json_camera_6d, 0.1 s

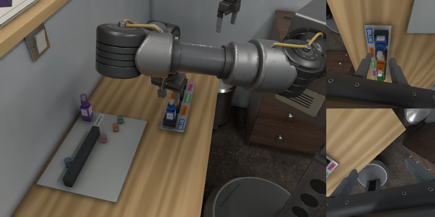R 292 -387 1322, -3 73 68, 68 -49 55, 110. L 26 -43 1023, 9 55 83, -90 -32 30, 41. Base. Camera 815, 3 -73 -68
{"right": {"position": [0.292, -0.387, 1.322], "rotation": [-0.733, -0.477, 0.484, 0.679, -0.488, 0.548], "gripper": 0.110}, "left": {"position": [0.026, -0.043, 1.023], "rotation": [-0.431, 0.773, -0.467, -0.899, -0.318, 0.302], "gripper": 0.041}, "base": [0.000, 0.000, 0.000]}

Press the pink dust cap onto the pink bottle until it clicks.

{"right": {"position": [0.292, -0.387, 1.322], "rotation": [-0.733, -0.477, 0.484, 0.679, -0.488, 0.548], "gripper": 0.110}, "left": {"position": [-0.002, -0.046, 1.005], "rotation": [-0.583, 0.684, -0.439, -0.806, -0.423, 0.414], "gripper": 0.041}, "base": [0.000, 0.000, 0.000]}
